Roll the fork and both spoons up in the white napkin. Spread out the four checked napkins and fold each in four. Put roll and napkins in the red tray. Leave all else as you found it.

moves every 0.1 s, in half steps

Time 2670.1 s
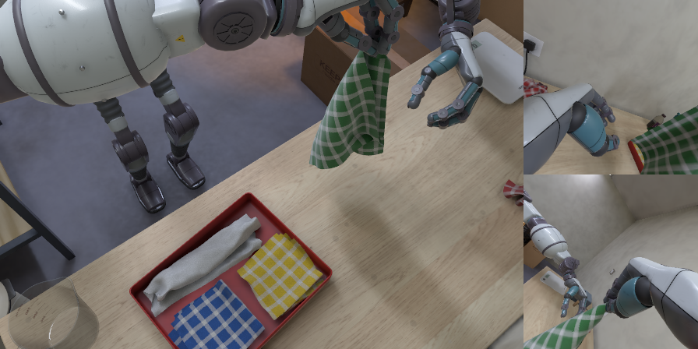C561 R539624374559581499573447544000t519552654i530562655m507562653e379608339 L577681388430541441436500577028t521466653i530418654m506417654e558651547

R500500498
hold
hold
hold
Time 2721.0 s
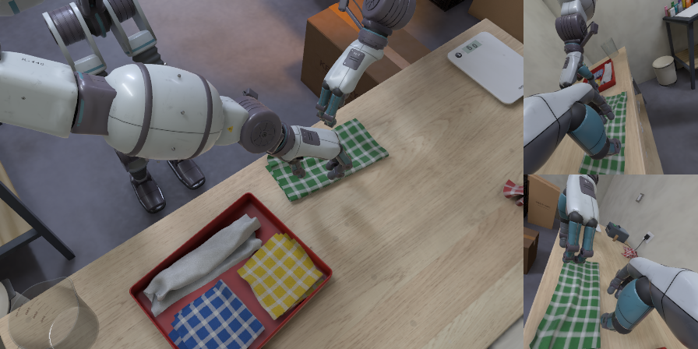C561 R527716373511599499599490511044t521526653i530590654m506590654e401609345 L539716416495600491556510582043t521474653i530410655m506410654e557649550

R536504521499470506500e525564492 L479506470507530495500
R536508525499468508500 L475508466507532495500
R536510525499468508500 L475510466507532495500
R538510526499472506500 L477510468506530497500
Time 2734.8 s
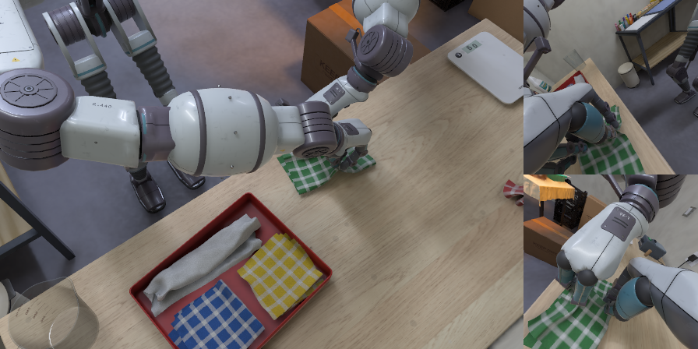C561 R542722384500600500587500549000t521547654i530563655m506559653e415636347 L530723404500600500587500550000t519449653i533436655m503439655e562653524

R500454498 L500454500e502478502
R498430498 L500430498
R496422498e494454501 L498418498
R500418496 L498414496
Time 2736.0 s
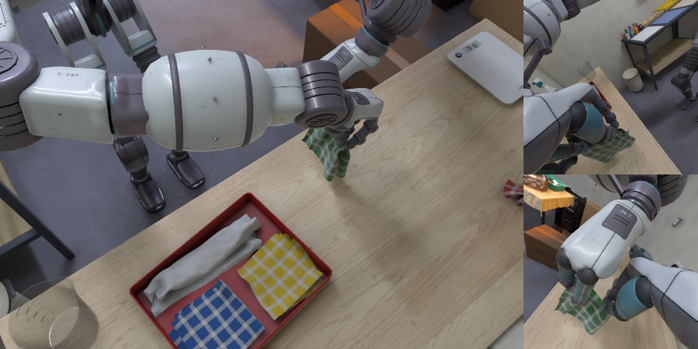C561 R540693378500600500586500550000t521547654i530563655m505559653e409622346 L528692398500600500586500551000t519449653i533436655m503439655e563643518

R479490450500496500500e477506488 L475490449500496500500
R475492445500494500500e473506487 L471490441500494500500
R474490439500494500500 L470492437500494500500
R470496433500494500500 L466494433500494500500
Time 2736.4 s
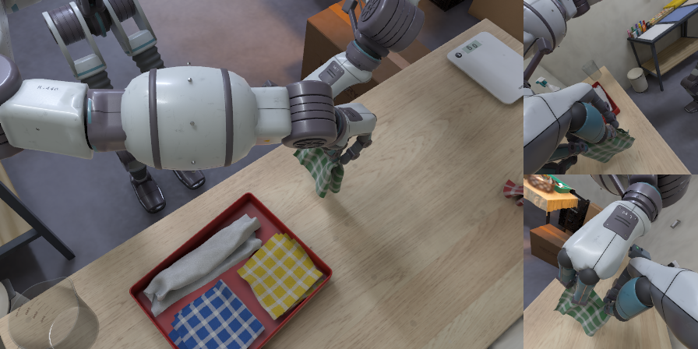C561 R535690366500600500584500554000t521547654i530563655m505559653e403624343 L522690386500600501584500554000t519449653i533436655m503439655e562641506

R469494429500494500500 L465494426498494500500
R467492425500494500500e471512487 L461492422498494500500e493490429
R465494424500494502500e473508489 L459494422498492500500e489488425
R465492424500492502500e477512490 L459492420498492500500e485490424
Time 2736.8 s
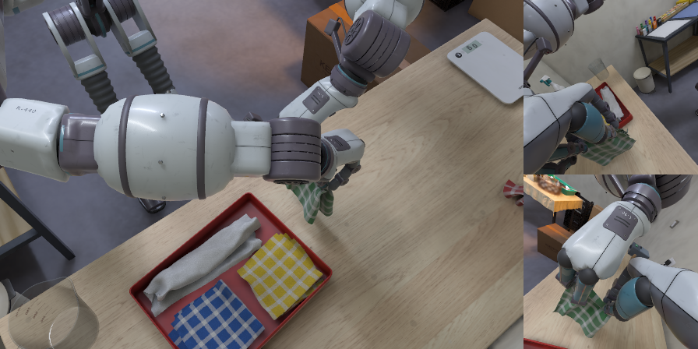C561 R527689351500600500582500558000t521547654i530562655m505559653e397628340 L514689370500600501582500558000t519449653i533436655m503439655e561640491

R465492424500492500500e481514492 L459492420498492500500e483490424
R465496422500492500500e483514492 L459496420498492500500e479492424
R465496422500494502500e486510495 L459496420498492500500e477492426
R465496424500494502500e490510495 L461496422498494500500e475492429
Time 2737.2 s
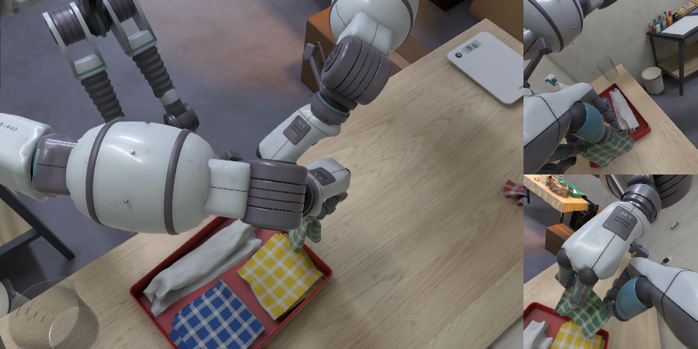C561 R520688335500600500578500562000t521547654i530562655m505559653e393631338 L505688353499600501578500562000t519449653i533436655m503439655e556638475

R467498429500494500500e492512495 L463496426498494500500
R470498433500494500500e498508498 L464494430498492500500
R472500439500494502500e502506500 L468498435
R475496443498494502500e502502502 L471498441498494498500
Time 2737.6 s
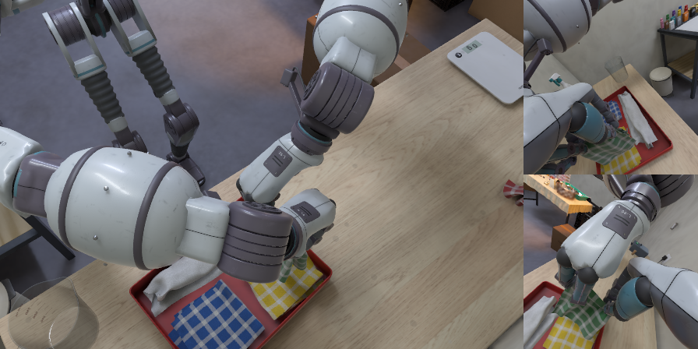C561 R513687320500600501575499566000t521547654i530562655m505559653e392633337 L497687338499600501575500566000t519449653i533436655m503439655e550637460

R477498450498494502500e502504502 L473500447498494498500
R482498458e504502502 L476496454498496500500
R485502466500496500500e506502503 L483500464498496500500
R492500479e504498502 L492498479
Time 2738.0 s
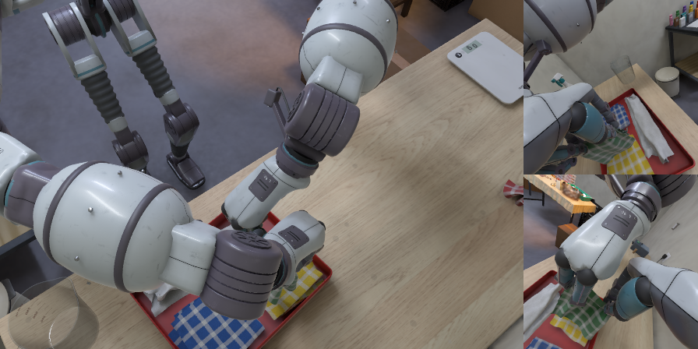C561 R509687311500600500573500568000t521547654i530562655m505559653e393634338 L492687328500600501573500568000t519449653i533436655m503439655e545636451

R497500494
hold
hold
hold
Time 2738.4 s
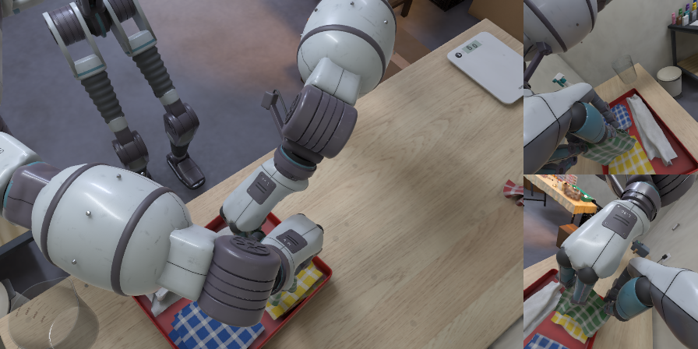C561 R508687310500600500573500569000t521547654i530562655m505559653e393633338 L492687327500600500573500569000t519449653i533436655m503439655e545636451

hold
hold
hold
hold
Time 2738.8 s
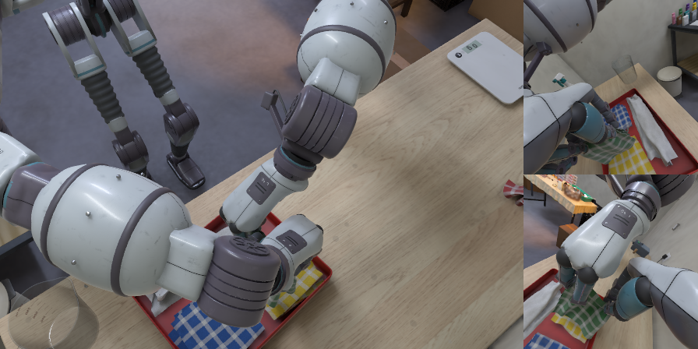C561 R508687310500600500573500569000t521547654i530562655m505559653e393633338 L492687327500600500573500569000t519449653i533436655m503439655e545636451

hold
hold
hold
hold
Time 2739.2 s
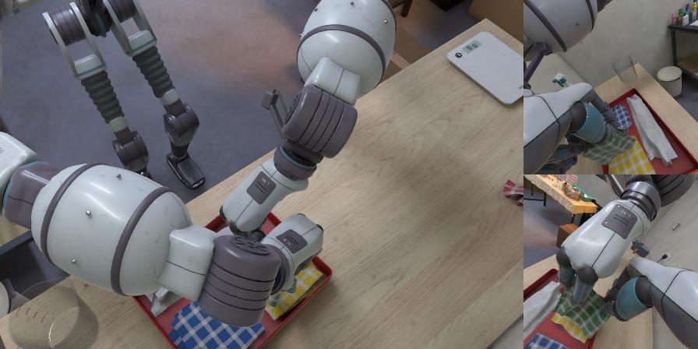C561 R508687310500600500573500569000t521547654i530562655m505559653e393633338 L492687327500600500573500569000t519449653i533436655m503439655e545636451

hold
hold
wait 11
R491500489 L489500491
R480500478 L478500480
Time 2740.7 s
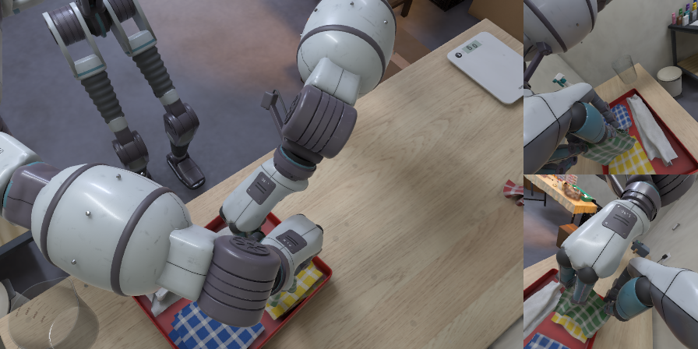C561 R508687310500600500573500569000t521547654i530562655m505559653e393634337 L492687327500600500573500569000t519449653i533436655m503439655e544636450

R467500469 L467502469
R461502462 L461502462
R456502456 L456502458e468496455
R452502453 L452500453e463492450
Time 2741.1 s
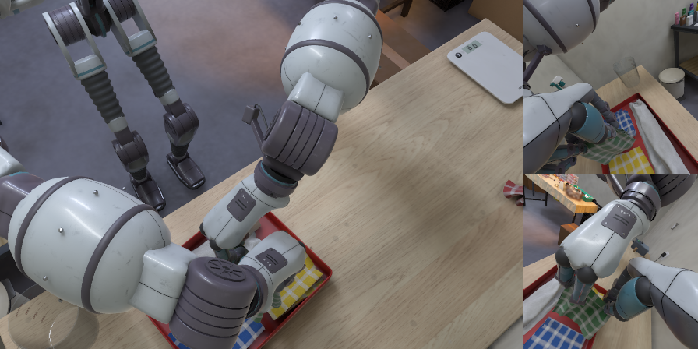C561 R500687302500600500573500569000t521547654i530562655m505559653e388635336 L484687319500600500573500569000t519449653i533436655m503439655e539636442

R450500453 L450500453e461496450
R450500453 L450502453e459498450
R452502453 L452502453e458502452
R456502456 L454502455e458500454
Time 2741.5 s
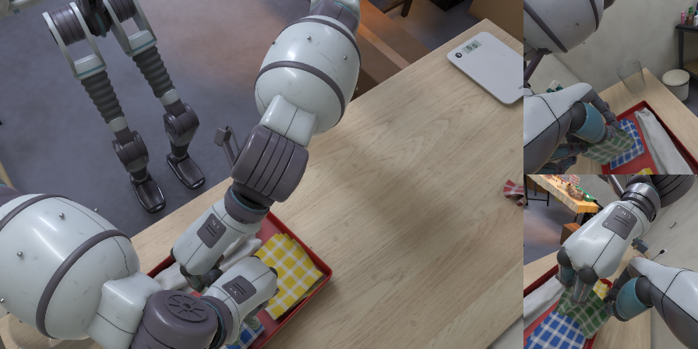C561 R489687292500600500573499569000t521547654i530562655m505559653e384635335 L473687309500600501573500569000t519449653i533436655m503439655e530635431

R456504456 L456502458e458502456
R456500456 L456502458e458500460
R454504455 L452504457e454502457
R454506455 L452506455e452504459
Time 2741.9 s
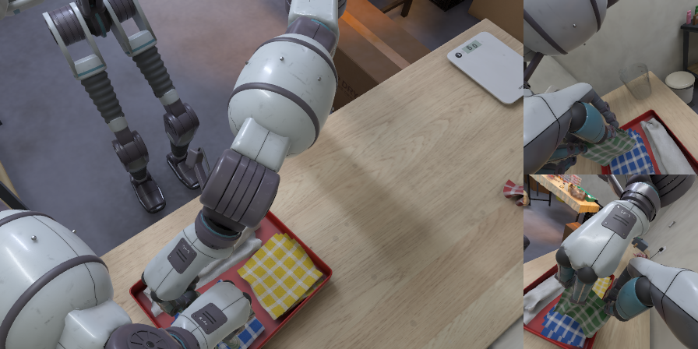C561 R480688283500600501573499569000t521547654i530562655m505559653e381636334 L464688300500600501573500569000t519449653i533436655m503439655e520636422

R454508457 L454508455e450504459
R456508458 L456508458e449504461
R460510460 L459510462e453506467
R465512465 L463512466e456508472
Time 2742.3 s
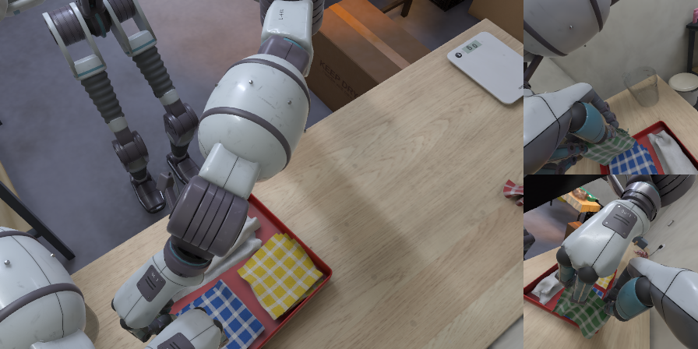C561 R470690274500600501573499569000t521547654i530562655m505559653e381638334 L454690291500600501573500569000t519449653i533436655m503439655e509637414

R469518471 L469520471e460512474
R472530473 L472528473e462518474
R478544478 L476542478e470524481
R486552483 L482552482e477528486
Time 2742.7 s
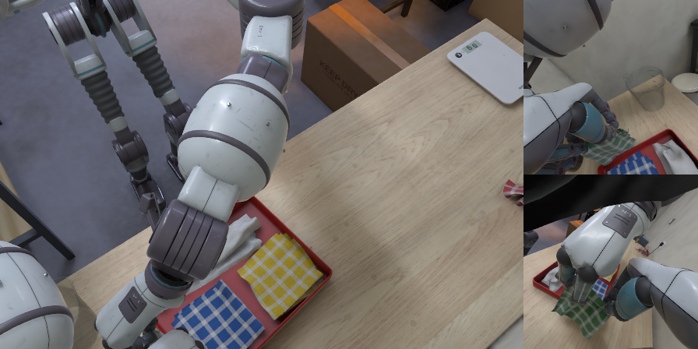C561 R465694269500600501573499569000t521547654i530562655m505559653e382641334 L449694286500600500573500569000t519449653i533436655m503439655e501641409

R500546498498500502500 L500548498498500502500e504528502
R517536516495500506500 L519536516496500504500e534524519
R533524533491500507500 L537526536493500507500e565524540
R546524547491500509500 L544526546491500509500e578530551
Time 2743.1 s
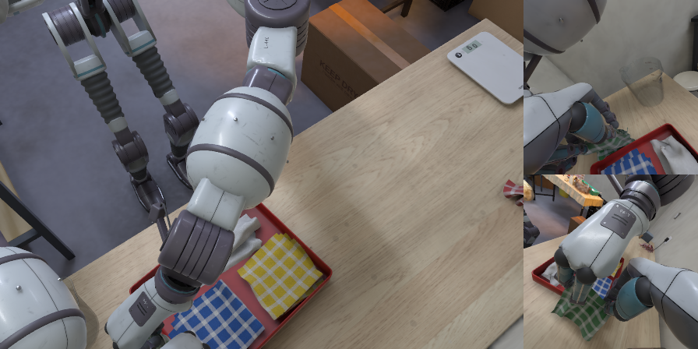C561 R466704271497600498573504569000t521547654i530562655m505559653e381643334 L450704288498600498573503568000t519449653i533436655m503439655e506646412

R548530547491500509500 L548530545491500509500e575534555
R544536542491500507500 L542536542491500509500e567538553
R535538531493500505500 L537538534493500509500e552536543
R528528525496500504500 L530530527495500508500
